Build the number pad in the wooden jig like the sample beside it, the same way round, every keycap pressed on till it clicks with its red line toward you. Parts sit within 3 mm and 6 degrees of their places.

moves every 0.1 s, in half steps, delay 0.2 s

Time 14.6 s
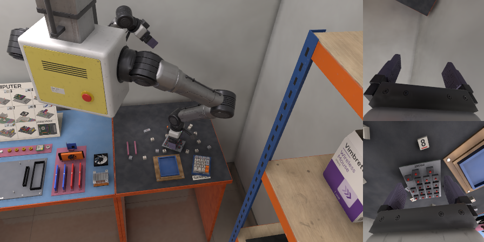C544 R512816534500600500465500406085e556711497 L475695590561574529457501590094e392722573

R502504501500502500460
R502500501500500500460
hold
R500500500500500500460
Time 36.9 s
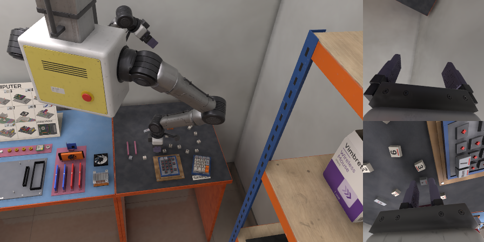C544 R488817523500600500507500400025e548721498 L475695590561574529457501590094e392722573

hold
hold
R500500500
R500500500500498500487
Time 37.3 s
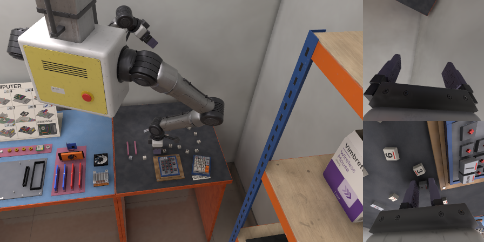C544 R488820523500600500507500400025e546723498 L475695590561574529457501590094e392722573

hold
R500500500500500500500
hold
hold
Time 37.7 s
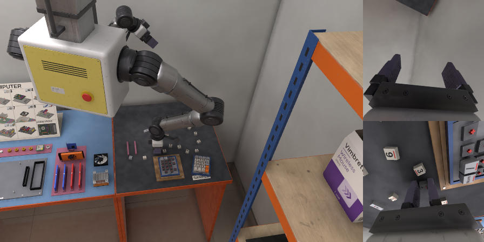C544 R488820523500600500508500400017e546723498 L475695590561574529457501590094e392722573

hold
R500498500500500500495
R500494500
R500484500
R500474500
